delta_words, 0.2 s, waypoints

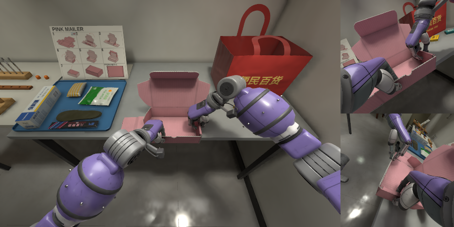R 119 464 332, 17 99 -3, -97 17 17, 0, tips 16 38 123, 19 55 122, 6 45 63, -10 43 55. L -29 458 272, 27 95 13, -15 17 -97, 0, tips 16 -41 124, 17 -53 125, 6 -44 70, -10 -40 62. Base. Head 0 49. Camera 1264, 0 75 66, 100 0 0

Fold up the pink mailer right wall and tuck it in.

R down 10 near 1 tipaway 0t504530485i501480490m500501501r500500500 L away 4 tipaway 0t503468482i507534479m500500497r500500497
